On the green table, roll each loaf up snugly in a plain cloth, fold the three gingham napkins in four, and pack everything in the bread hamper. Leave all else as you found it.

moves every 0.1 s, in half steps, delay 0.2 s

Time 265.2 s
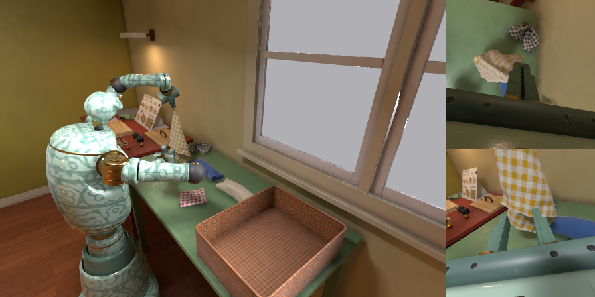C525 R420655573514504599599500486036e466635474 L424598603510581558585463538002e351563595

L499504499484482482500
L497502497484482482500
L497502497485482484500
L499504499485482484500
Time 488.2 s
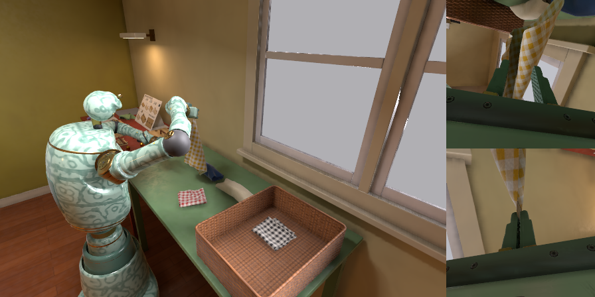C525 R460596554525547585404500528002e458584438 L426654567586520452549500587036e316638629

L497498500
hold
R499500499
hold
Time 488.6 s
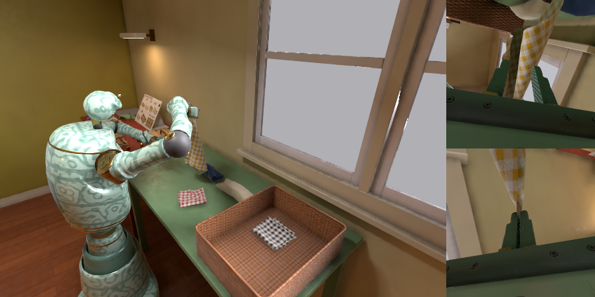C525 R460596554523546586404500526002e458585437 L426654567586520452549500587036e316638629

hold
hold
hold
hold
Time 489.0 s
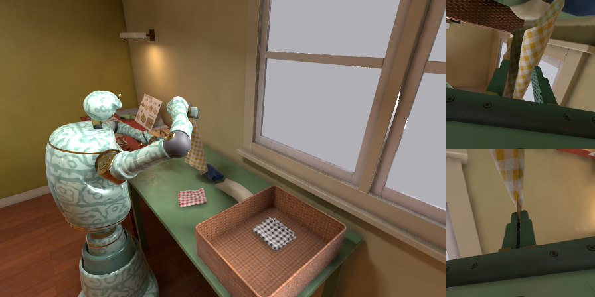C525 R460596554523546585404500526002e458585437 L426654567586520452549500587036e316638629

hold
hold
hold
hold
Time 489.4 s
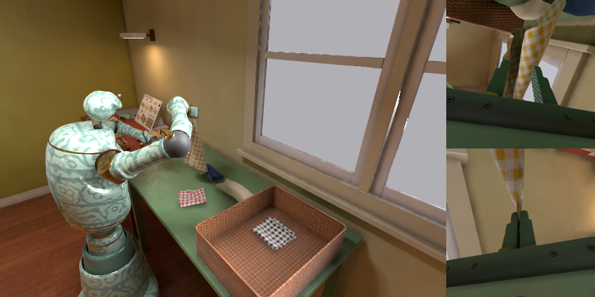C525 R460596554523546585404500526002e458585437 L426654567586520452549500587036e316638629

hold
hold
hold
hold
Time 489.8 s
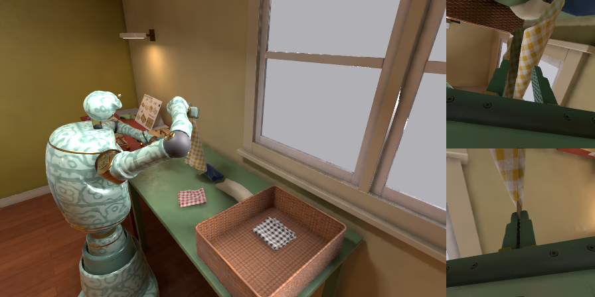C525 R460596554523546585404500526002e458585437 L426654567586520452549500587036e316638629

hold
hold
hold
hold
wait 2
